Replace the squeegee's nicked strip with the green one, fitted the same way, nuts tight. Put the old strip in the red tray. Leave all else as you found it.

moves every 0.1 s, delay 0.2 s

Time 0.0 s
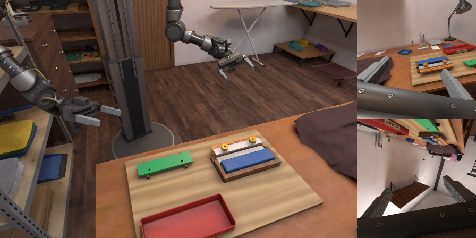C540 R444608374596507472523538590110e344551408 L566606445521507402409537483110e496585531

hold
B504500504
B514500514
B527501527
R504502497 L503503498 B540501540
L505504497 B550502549
B557503557
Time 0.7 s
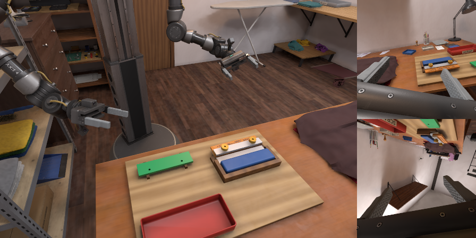C540 R460607367598506479517538591110e358551393 L576605448528507404410537476110e501585527

R503500500 B562504562
L501500502 B562504561
B560503558
B555503553
B547502546
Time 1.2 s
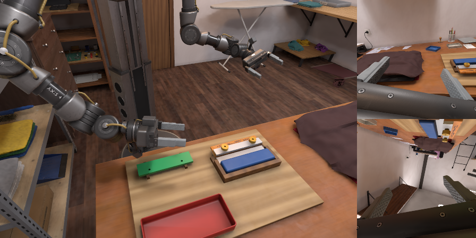C540 R515608352600507502496537593110e409551355 L610606457549507413418537457110e518585518

B537502537
L497498501 B524501524
R496498502 B511501510
R494498501 L496497500
hold
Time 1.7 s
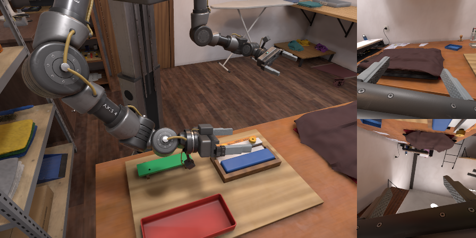C540 R545608349599507513485537592110e438551340 L627606464559507419423536448110e528585514

hold
hold
hold
R506503504521503510460 B500500500
R509505509542507519460
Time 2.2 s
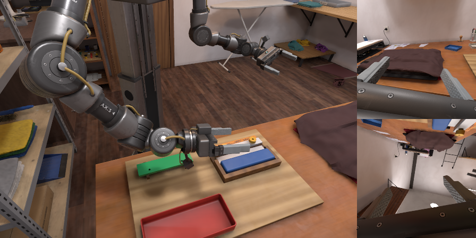C540 R544608349599507513485537592110e438551340 L626606464558507419423537448110e527585514

R510505511550511522460
R510506511551514522460
R511506510551518522467
R511506510549520522500
R511506510547523521500
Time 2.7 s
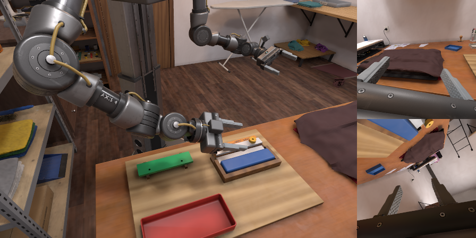C540 R549611354594533509508452587048e437547338 L626606464558507419423537448110e527585514

R510506510547527520500e513499497
R510506510545530520500e516502499
R511505511543532519500e517504501
R511506511542535519500
R510506510541538518500
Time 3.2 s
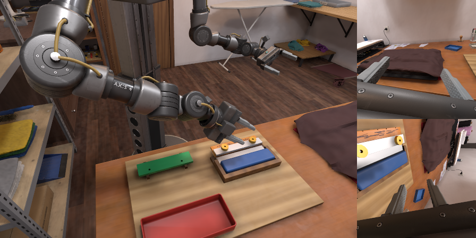C540 R554615360580559505559420510044e443548337 L626606464558507419423537448110e527585514

R509507510538540518500
R510507511536542517500
R510507511533544516500
R510508511532547516500
R510508511529548516500
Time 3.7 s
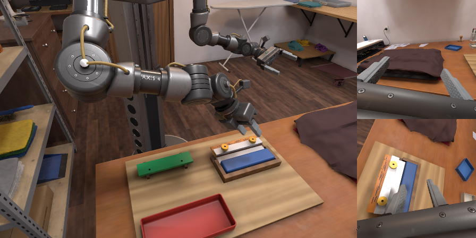C540 R560618365561580500549463421044e457555342 L626606464558507419423537448110e528585514

R510509512527550516500
R510509513524552515500e547514529
R509510512521552515500
R510510512518553514500
R510511514516555514500
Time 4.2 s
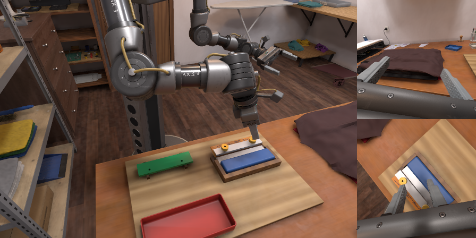C540 R565623371535594497465510407044e480562356 L626606464558507419423537448110e527585514

R510512514513556514500
R511513514511556514500
R512514514508555514500e540494538
R511513514506551513500e530498541
R504509511503532509500e515501528
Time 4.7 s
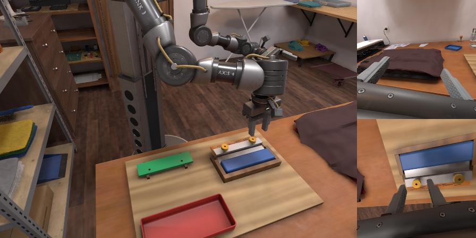C540 R572630379505600499400505493044e504562376 L626606464558507419423537448110e527585514

hold
hold
hold
hold
hold
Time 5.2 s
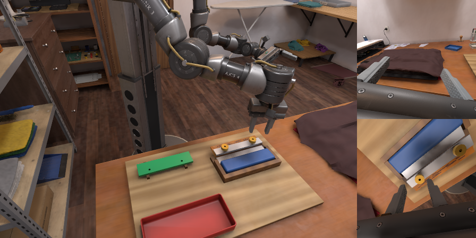C540 R572631381500600500401500512044e508562383 L626606464558507419423537448110e527585514

R498508505500490500500e495505502
R496516510500482500500e492506502
R496519508500486500500
R499518502
R499520499
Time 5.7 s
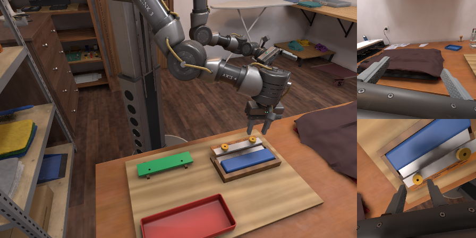C540 R571638383499600500400499494044e506564383 L626606464558507419423537448110e528585514

R500520500
R500516500
R500511500
R500507500
R500504500500500499470
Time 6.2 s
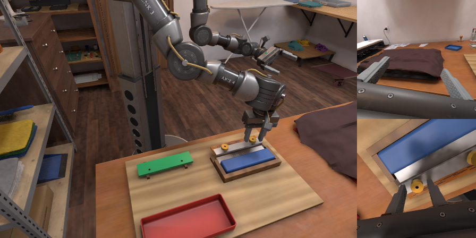C540 R571646383499600500400499494044e505563382 L626606464558507419423537448110e528585514

hold
hold
hold
hold
hold
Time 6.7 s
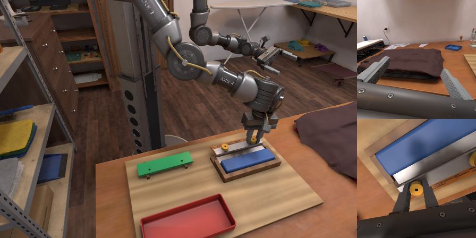C540 R571647383500600500400500495025e505564382 L626606464558507419423537448110e528585514

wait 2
R500500501500475500500
R500500501500450500500
R500500500500438500500
R500500500500439501500
R500500500500438501500
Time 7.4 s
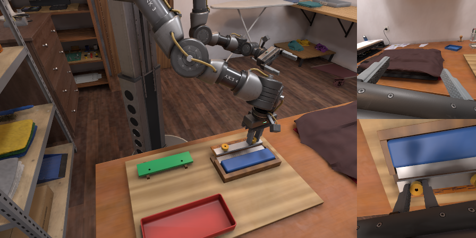C540 R571647383500600500419500441025e508560379 L626606464558507419423537448110e528584514

R500500500500439500500
R500500500500438500500
R500500500500439500500
R500500500500439500500
R500500500500439500500
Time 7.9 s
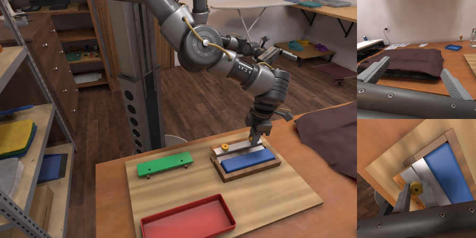C540 R571647383500600500529500404025e514553375 L626606464558507419423537448110e528585514

R500500500500438500500
R500500500500438500500
R500500500500439500500
R500500500500438500500e510487497
R500500500499438500500
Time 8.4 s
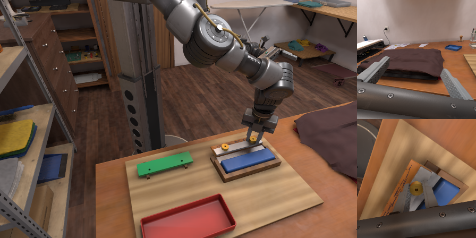C540 R571647383500600501596500473025e518547374 L626606464558507419423537448110e528585514

R500500500499438500500
R500500500500438500500
R500500500500439500500
R500500500500439500500
R500500500500439500500
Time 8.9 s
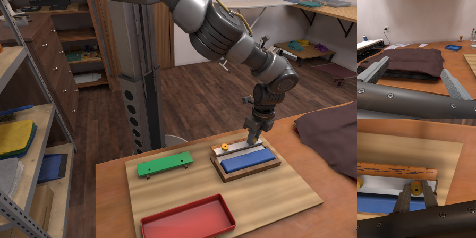C540 R571646383500600500556500583025e523541373 L626606464558507419423537448110e527585514

R500500500500439500500
R500500500500438500500
R500500500500439500500
R500500500500443500510
R500500500500464500508
